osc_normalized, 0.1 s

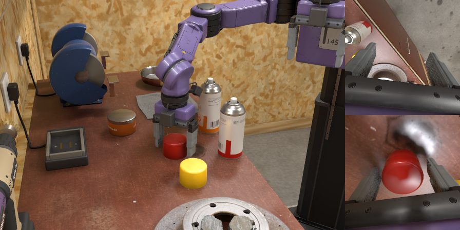R 631 -332 23, 0 0 -100, 0 100 0, 86. L 511 -38 281, 0 0 -100, 0 100 0, 94. Camera 1399 120 557, -77 -46 -44, -51 86 0

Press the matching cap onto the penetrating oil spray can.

[0.000, 0.001, 0.003, -0.003, -0.004, 0.000, -0.33, 0.000, 0.000, 0.000, 0.000, 0.000, 0.000, -1.00]
